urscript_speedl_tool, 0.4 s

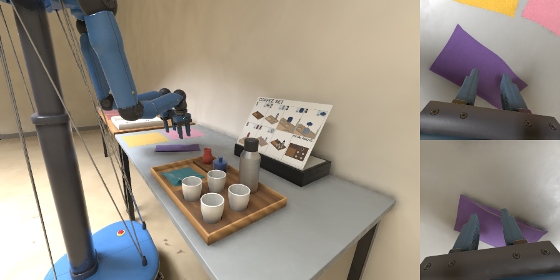R -141 318 1107, 10 99 8, -77 13 -62, 40. L -246 318 1239, 11 99 8, 78 -13 61, 40. Base. Camera 1233, 1 30 96, 100 -2 0

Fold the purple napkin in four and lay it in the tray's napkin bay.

speedl(in_tool([-0.048, 0.032, -0.004, -0.14, 0.06, 0.63]), a=5) # right
rq_move(147) # right
speedl(in_tool([0.002, 0.064, 0.008, 0.15, -0.08, 0.62]), a=5) # left
rq_move(145) # left
set_base([0.000, 0.000, 0.000])
